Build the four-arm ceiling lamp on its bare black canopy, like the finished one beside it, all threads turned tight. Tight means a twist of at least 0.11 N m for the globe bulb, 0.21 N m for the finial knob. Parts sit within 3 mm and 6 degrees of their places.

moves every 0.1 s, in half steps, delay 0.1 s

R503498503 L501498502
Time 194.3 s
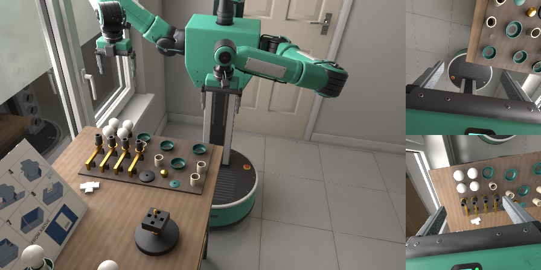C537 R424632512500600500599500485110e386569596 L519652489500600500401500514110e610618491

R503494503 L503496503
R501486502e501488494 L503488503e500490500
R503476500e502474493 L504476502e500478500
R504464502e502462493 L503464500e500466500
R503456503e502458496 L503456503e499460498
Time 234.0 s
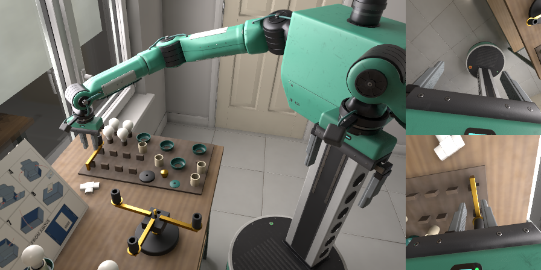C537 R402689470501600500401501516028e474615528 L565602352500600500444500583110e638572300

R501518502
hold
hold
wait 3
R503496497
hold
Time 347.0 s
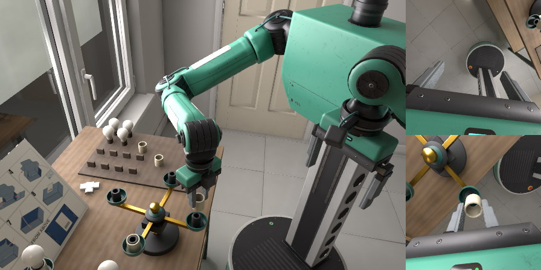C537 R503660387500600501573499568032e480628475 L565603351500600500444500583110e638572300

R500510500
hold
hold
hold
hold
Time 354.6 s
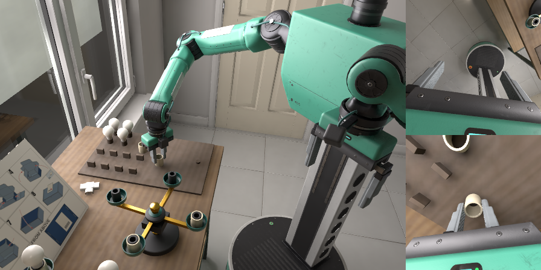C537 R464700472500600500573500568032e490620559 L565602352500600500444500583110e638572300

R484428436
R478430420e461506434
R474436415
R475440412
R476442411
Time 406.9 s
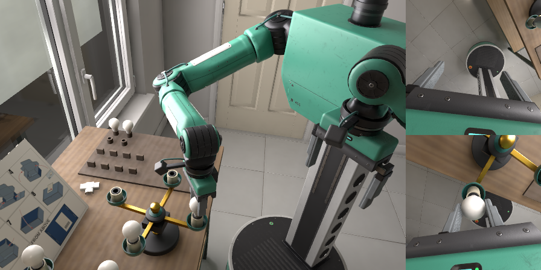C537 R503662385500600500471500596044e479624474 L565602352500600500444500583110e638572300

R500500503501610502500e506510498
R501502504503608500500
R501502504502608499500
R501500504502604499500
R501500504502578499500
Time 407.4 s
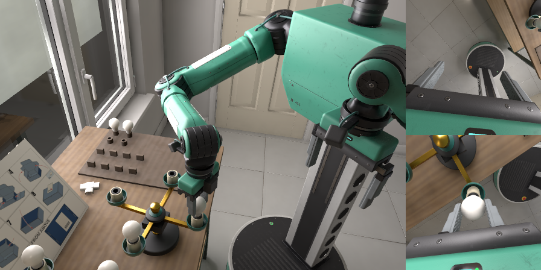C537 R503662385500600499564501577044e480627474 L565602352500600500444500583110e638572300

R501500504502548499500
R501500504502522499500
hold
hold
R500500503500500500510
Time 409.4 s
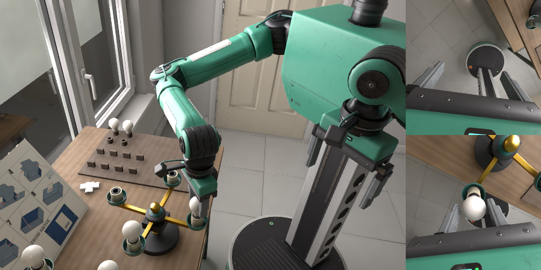C537 R503662385500600500446500584054e476617475 L565602352500600500444500583110e638572300

R501498502497392500500
R500498503499394498500
R501498504500394500500
R501498504498392501500
R500498503497392500500
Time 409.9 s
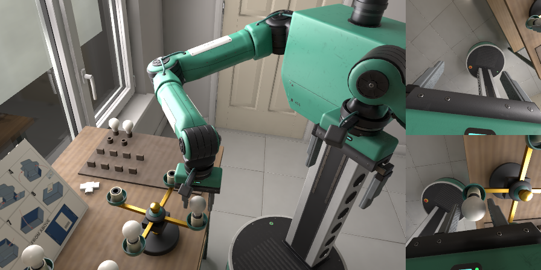C537 R503662385500600501400500502054e474611474 L565602352500600500444500583110e638572300

R500498503497392500500
R500498503500392500500
R500496503498392501500
R501498502498392501500
R503498503500392500500
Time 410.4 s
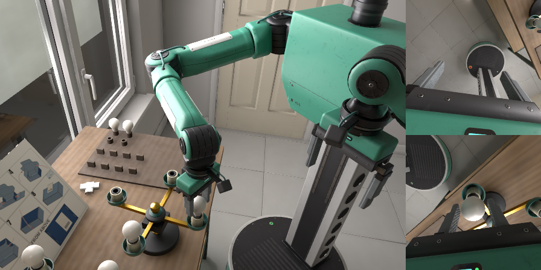C537 R503662385500600500444500417054e473606474 L565602352500600500444500583110e638572300

R503498503500392500500
R500498503499394498500
R500498503497394500500
R500498503498392501500
R501498504498396501500
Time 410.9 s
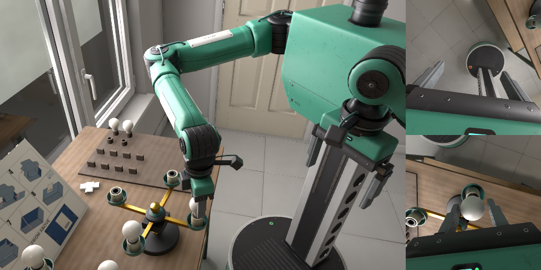C537 R503662385500600500537500407054e472602474 L565602352500600500444500583110e638572300

R500498503500422500500
R500498503500454500487
R501498502500478500500
hold
hold
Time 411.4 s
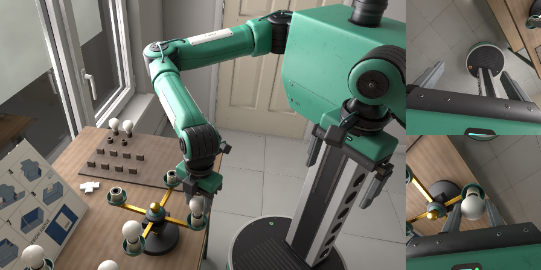C537 R503662385500600500583500444044e472599473 L565602352500600500444500583110e638572300

R503498503500508500500
R503498503500544500496
R503498503500584500500
R503498503500604500500
R503498503500608500500
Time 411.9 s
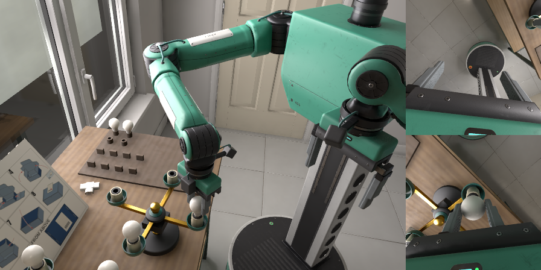C537 R503662385500600500563500422044e472601473 L565602352500600500444500583110e638572300

R503498503502608499500
R503498503502608499500
R503498503502608499500
R503498503502608499500
R503500503502608499500
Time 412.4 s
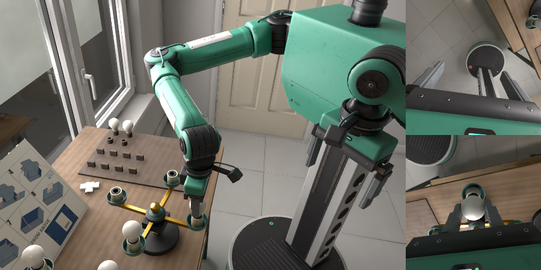C537 R503662385500600500471500404044e472604474 L565602352500600500444500583110e638572300

R503500503502610499500
R503500503502608499500
R503500503502608499500
R503500503502608499500
R503500503502608499500
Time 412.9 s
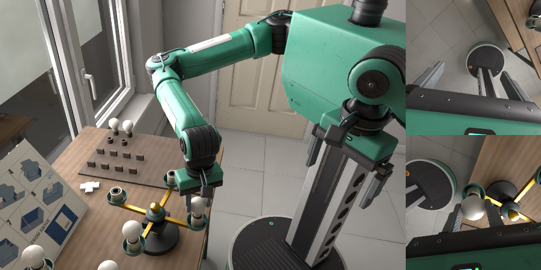C537 R503662385499600500404500472044e473609474 L565602352500600500444500583110e638572300

R503500503500608497500e508530501
R501500502499608498500
R501500502499608498500
R501500502500608500500
R501500502502608499500
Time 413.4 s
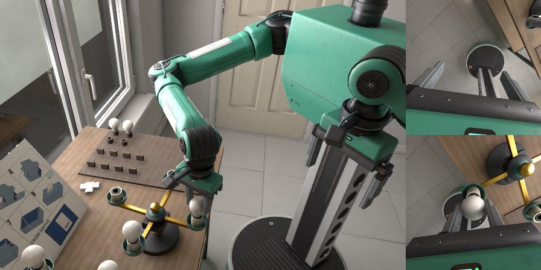C537 R503662385500600500424500565044e475615475 L565602352500600500444500583110e638572300

R500500503502608499500
R500500503500608500500
R501500504500608500500
R501500504500606500500
R501500504502606499500
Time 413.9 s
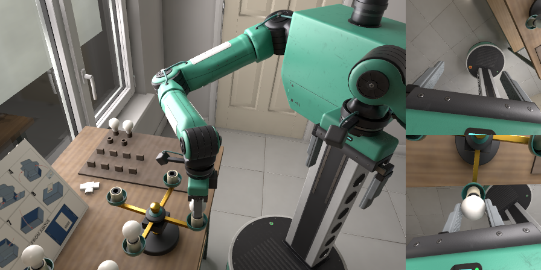C537 R503662385500600500512500599044e478622475 L565602352500600500444500583110e638572300

R501500504502608499500
R501500504502604499500
R501500504502578499500
R501500504502548499500
R501500504502522499500
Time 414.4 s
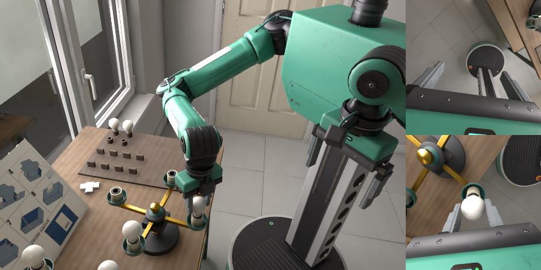C537 R503663385499600499585501553044e481629475 L565602352500600500444500583110e638572300

hold
hold
R500500503502500499510
hold
hold
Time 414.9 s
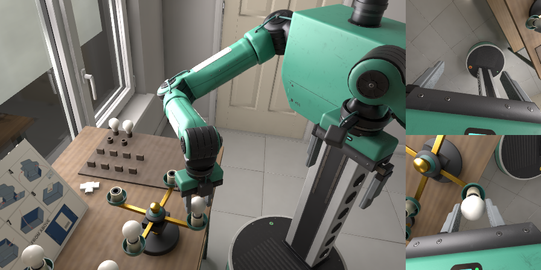C537 R503663385499600500590500544054e482630474 L565602352500600500444500583110e638572300

hold
R503498503499492498500
R503498503497454500500
R500498503498412501500
R500498503498390501500
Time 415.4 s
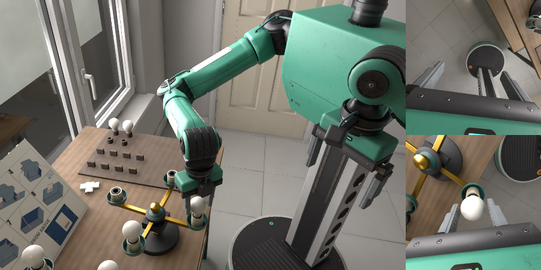C537 R503663385500600500583500556054e481629474 L565602352500600500444500583110e638572300

R501498502500386500500
R501498502500386500500
R500496503497388500500
R500498503497388500500
R501498504498386501500
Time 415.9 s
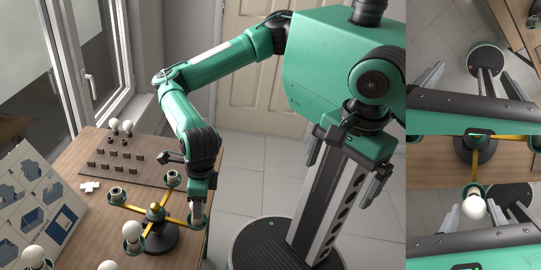C537 R503663385500600500496500600054e477620475 L565602352500600500444500583110e638572300

R501496504500386500500
R501498502500386500500
R501498502497386500500
R500498503497386500500
R500498503498386501500
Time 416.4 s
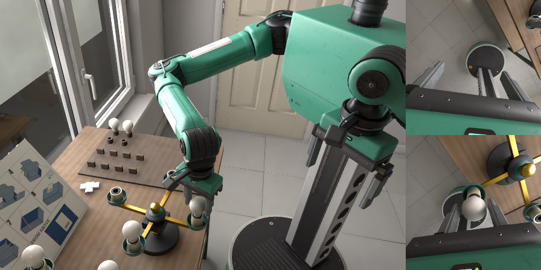C537 R503663385500600500412500547054e475614474 L565602352500600500444500583110e638572300

R501498504500386500500
R500498503500388500500
R500498503499388498500
R501498502497386500500
R501498504498386501500
